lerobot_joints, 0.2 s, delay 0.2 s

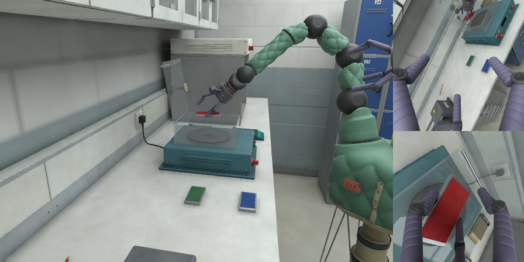R joints 36 -6 32 94 88 -16 -5, 490 -604 266, 51 -51 -69, 48 -50 72, 74. L joints 0 -6 16 103 55 64 56, 467 49 497, 21 -91 -36, -95 -9 -31, 102. Torso joints 325. Camera 1222 467 585, -51 -80 -31, -84 54 1
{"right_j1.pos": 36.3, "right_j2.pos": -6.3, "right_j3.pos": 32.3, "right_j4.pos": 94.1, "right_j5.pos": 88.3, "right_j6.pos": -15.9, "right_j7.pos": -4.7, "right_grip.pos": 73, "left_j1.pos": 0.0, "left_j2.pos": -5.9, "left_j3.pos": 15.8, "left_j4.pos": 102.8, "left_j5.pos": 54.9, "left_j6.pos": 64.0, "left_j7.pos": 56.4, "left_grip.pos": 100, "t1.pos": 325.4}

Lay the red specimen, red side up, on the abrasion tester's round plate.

{"right_j1.pos": 45.2, "right_j2.pos": -11.6, "right_j3.pos": 50.0, "right_j4.pos": 82.7, "right_j5.pos": 76.0, "right_j6.pos": -11.2, "right_j7.pos": 5.6, "right_grip.pos": 34, "left_j1.pos": 0.0, "left_j2.pos": -5.9, "left_j3.pos": 15.7, "left_j4.pos": 102.7, "left_j5.pos": 54.8, "left_j6.pos": 64.0, "left_j7.pos": 56.6, "left_grip.pos": 100, "t1.pos": 324.1}
